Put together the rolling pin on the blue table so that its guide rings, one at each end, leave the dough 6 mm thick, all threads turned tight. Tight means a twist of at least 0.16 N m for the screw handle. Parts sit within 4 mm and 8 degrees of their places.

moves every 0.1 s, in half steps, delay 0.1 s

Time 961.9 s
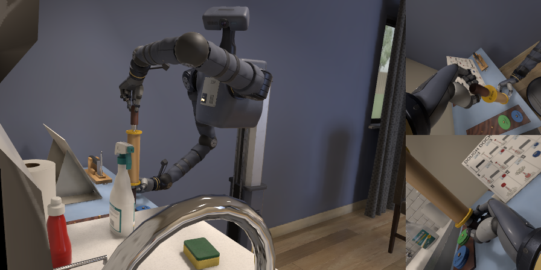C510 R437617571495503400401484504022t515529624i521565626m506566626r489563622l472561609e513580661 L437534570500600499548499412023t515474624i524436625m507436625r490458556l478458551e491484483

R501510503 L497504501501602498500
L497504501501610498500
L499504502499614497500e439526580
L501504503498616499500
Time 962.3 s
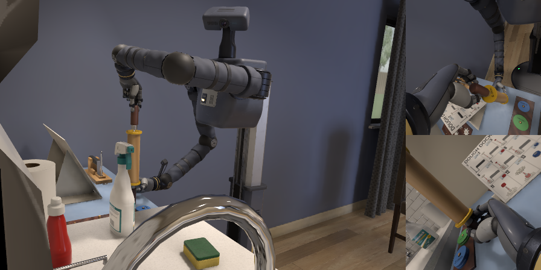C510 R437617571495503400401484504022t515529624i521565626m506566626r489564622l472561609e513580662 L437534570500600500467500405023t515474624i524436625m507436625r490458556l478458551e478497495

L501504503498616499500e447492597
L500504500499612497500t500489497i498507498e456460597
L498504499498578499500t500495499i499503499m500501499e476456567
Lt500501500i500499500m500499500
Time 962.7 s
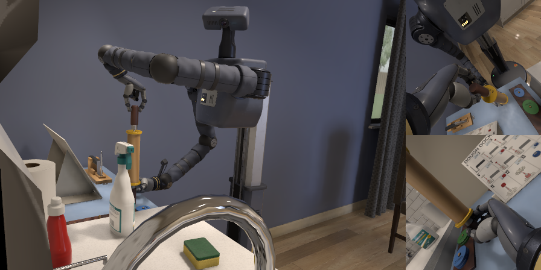C510 R437617571495503400401484504022t515529624i521565626m506566626r489564622l472561609e513580661 L437534570500600500413500451023t515474624i524436625m507436625r490458556l478458551e470494510

L499504497500470500500t500502500i501498500m500498500e509494477
L499504495500420500500t500503500i500497500m500497500
L497502493500394500500t500504500i500496500m500496500e543494412
L499498497502386501500t500507500i500491500m500490500r500500503l500501503
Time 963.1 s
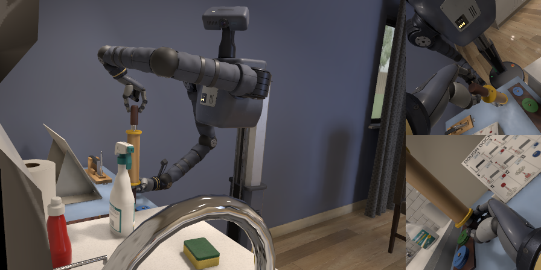C510 R437617571495503400401484504022t515529624i521565626m506566626r489564622l472561609e513580661 L437535570500600499420499440027t515476624i524433625m507434625r490458556l478458551e472491507

L498498499502384501500r500501504e564470412
L498498499502386501500i500495500r501503504l501502506
L498498499502392501500t500501500i499498500r500501505e564436447
L500498500502400501500r500501505l500500503
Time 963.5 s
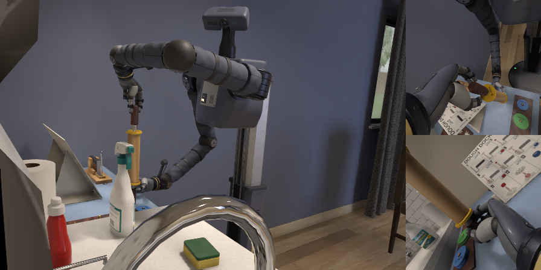C510 R437617571495503400401484504022t515529624i521565626m506566626r489564622l472561609e513580662 L436535570500600498491498400043t515482624i524425625m507425625r490459560l478460554e484485489

L500498500502408501500r500500504l500500502e550402497
L499498502503418502500l500500502
L499498502501426503500r500500502
L499498502500430500500e534372583
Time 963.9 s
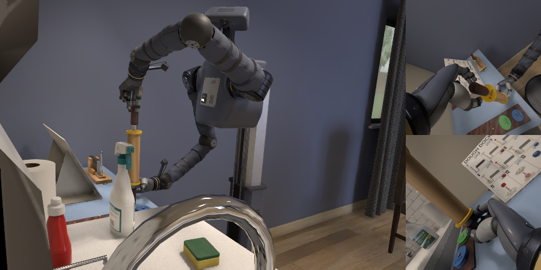C510 R437617571495503400401484504022t515529624i521565626m506566626r489564622l472561609e513580662 L436535570500600499556499417043t515482624i523424625m507424625r490460565l478461558e495466488

L499498502500434500500
L500500500500436500500
L501500498500436500500e520432596
L498500499500426500500e498478550
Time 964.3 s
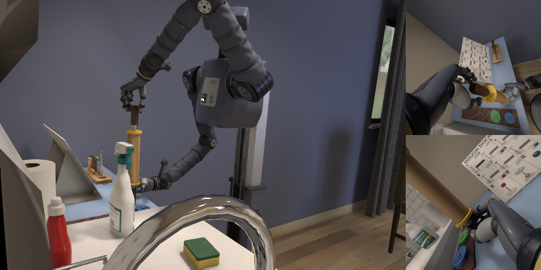C510 R437617571495503400401484504022t515529624i521565626m506566626r489564622l472561609e513580662 L437535570500600499588499453043t515482624i523424625m507424625r490460566l478461559e502441509

L497500498502410501500e472512520
L497502498502396501500e450532517
L497502501500390500500e438540531
L498502503500388500500e426554535
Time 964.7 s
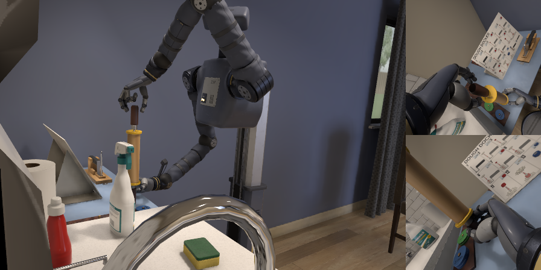C510 R437617571495503400401484504022t515529624i521565626m506566626r489564622l472561609e513580662 L437535569500600500597500524043t515482624i523424625m507424625r490460566l478461559e494443518

L501500503500386500500e417574530
L502502501498406499500e429574521
L503504499499450497500
hold
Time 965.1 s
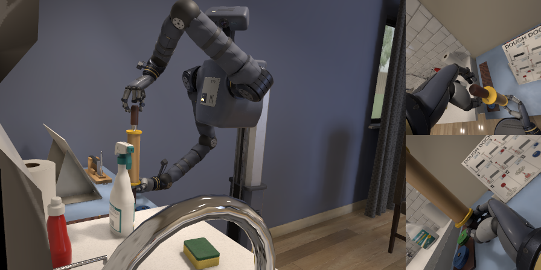C510 R437617571495503400401484504022t515529624i521565626m506566626r489564622l472561609e513580662 L436535570499600499557501582043t515482624i523424625m507424625r490460566l478461559e481456523

L503500499
R503508502
hold
hold
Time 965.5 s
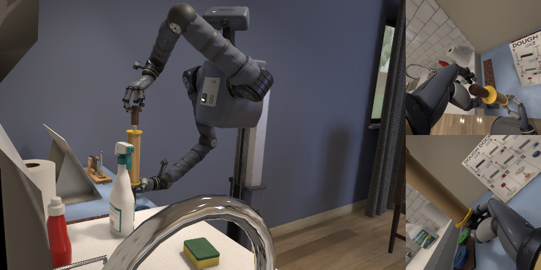C510 R437617571495503400401484504022t515529624i521565626m506566626r489564622l472561609e513580662 L437535569500600500556501583043t515482624i523424625m507424625r490460566l478461559e481456523

R502510501 L502500501e494510494
L505498503t500496500i500503500m500504500e492516490
Lt500495500i500504500m500505500
Li500504500
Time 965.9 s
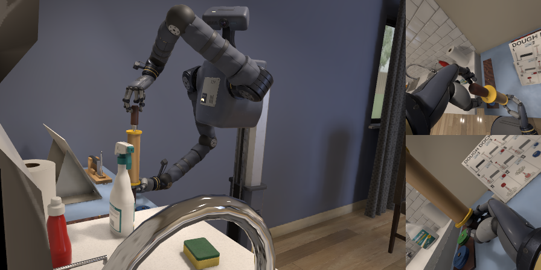C510 R437617571495503400401484504022t515529624i521565626m506566626r489564622l472561609e513580662 L437535570500600500556500583042t515482624i523425625m507425625r490460566l478461559e480457522

Lt500496500i500504500m500505500
Lt500496500i500504500m500505500
Li500504500
Lt500496500i500504500m500505500
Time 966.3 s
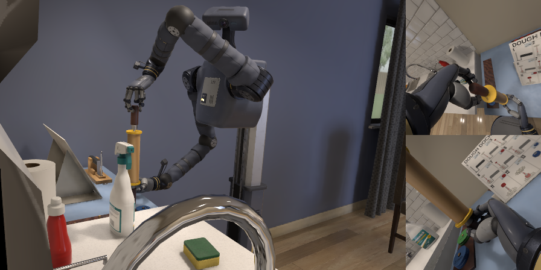C510 R437617571495503400401484504022t515529624i521565626m506566626r489564622l472561609e513580662 L437534570500600500556500583031t515476624i523430625m507432625r490460566l478461559e480458522

Lt500496500i500504500m500505500
Lt500499500i500504500m500502500
Lt500498499i500500499
Lt500492498i500502499m500503498r500500498l501500499
Rt501529489r500495498 Lt501486497i499504499m499506498r500500497l501500497
L500502500501506498500t501486496i499506499m499507497
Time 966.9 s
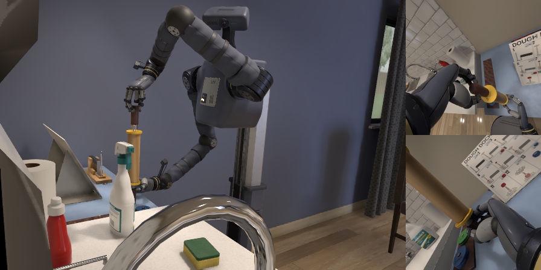C510 R437617571495503400401484504022t515529624i521565626m506566626r489564622l472561609e513580662 L437534570500600500556500583025t515474624i524433625m507435625r490460566l478461559e480458522

L499502502501546498500t501487497r500500497e492540442
L498502499501588498500t501487497i499507499m500507498r500500497l501500498e502560399
L499502495502608501500i499508498l501499498
L501502494502614501500t500487497r500500497l500499498
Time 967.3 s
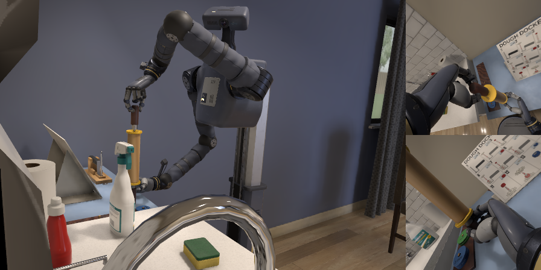C510 R437617571495503400401484504022t515529624i521565626m506566626r489563621l472561609e513580661 L437535571501600500579499561023t516472624i523433625m506436625r490460562l479460556e480464511

R503508502 L503502499500612500500e546538399
L499502502500608500500i499507498r500499497l500500498
L497502501502600501500e543526435
L498502499502590501500t499486496r500499498l500499498e539502458
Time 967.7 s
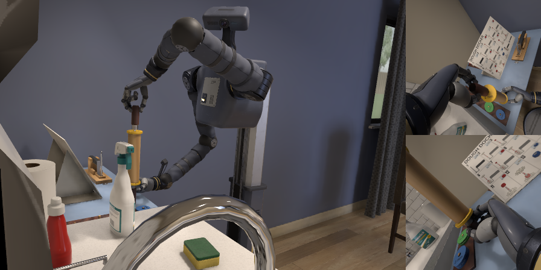C510 R437617571495503400401484504022t515529624i521565626m506566626r489564621l472561609e513580662 L438535570501600499599499484023t516473624i523434625m506436625r490460559l479460554e488472491

L499502497502582501500
L498500499503580499500
L496502500501578498500r500499499l500499499
R502510501 L496502500500580500500
